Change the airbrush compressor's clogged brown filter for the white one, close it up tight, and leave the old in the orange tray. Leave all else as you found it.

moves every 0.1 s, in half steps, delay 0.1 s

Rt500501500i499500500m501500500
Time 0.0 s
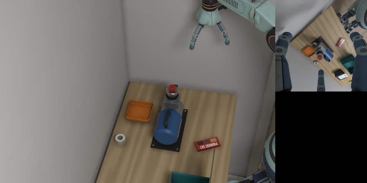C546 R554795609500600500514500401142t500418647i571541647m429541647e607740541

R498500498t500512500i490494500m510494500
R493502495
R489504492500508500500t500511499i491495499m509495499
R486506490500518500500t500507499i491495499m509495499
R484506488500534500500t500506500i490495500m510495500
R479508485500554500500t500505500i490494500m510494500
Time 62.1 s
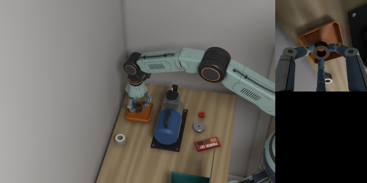C546 R481880597500600500541500409036t500475647i522513646m477513646e554788561

R500518500
R500510500
hold
hold
Rt500505498i495496498m505497498
Rt500501500i499500500m501500500
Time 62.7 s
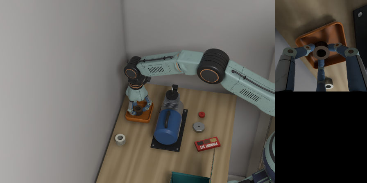C546 R481883597500600500541500409039t500473647i523514646m476514646e554789561

Rt500498500i502501500m498501500
Rt500496500i504502500m497502500
Rt500493500i505503500m495503500
Ri505502500m495503500
Rt500497500i503501500m497501500
Rm499500500
hold
R500498500
R500488500
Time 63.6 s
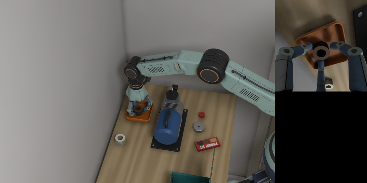C546 R481883597500600500541500409050t500467647i529516646m471517646e554789561

R500470500
R498450498
R497434492
R488436474500502500500
R473450443500502502500
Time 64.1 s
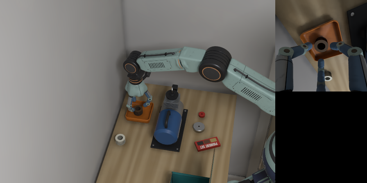C546 R480871595500600500541501409050t500467647i529516646m471516646e556784559

R461468417501504506500
R457486405501504508500
R454498400501504508500
R454504402501504508500
R458510409501504506500
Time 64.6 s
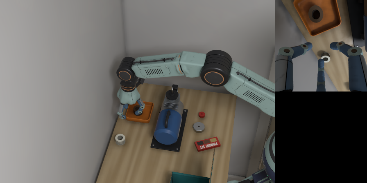C546 R469866572494600502538504407050t500467647i529516646m471516646e554782547

R464514423
R473520445498502502500
R488526474
R497522492
hold
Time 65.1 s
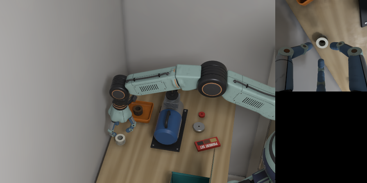C546 R462871557492600502536505407050t500467647i529516646m471516646e550787541

R500502500
hold
hold
R500518500t500498500i502501500m499501500
R498536498
R498548498
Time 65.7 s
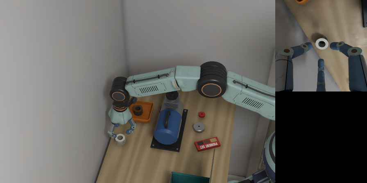C546 R462874557491600502536505407052t500466647i529517646m471517646e550789542

R498550498
R498540498
R500528498
R500514498
R500504500
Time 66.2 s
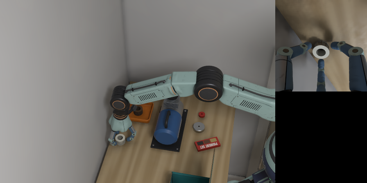C546 R461884557492600502536505407054t500465647i530517646m470517646e548793542

hold
hold
Rt500505500i496498500m504498500
hold
Rt500505500i496498500m504498500
Rt500505500i496498500m504498500
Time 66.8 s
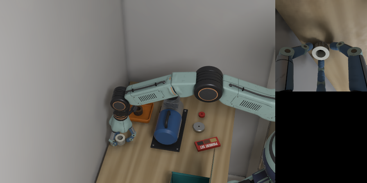C546 R461884557491600502536505407046t500470647i527516646m473516646e548793542

Rt500505500i496498500m504498500
Rt500505500i496498500m504498500
Rt500501500i496498500m501499500
Rt500503499i497498499m503498499
Rt500506497i493495497m508495497
Rt500510496i489494495m512493495
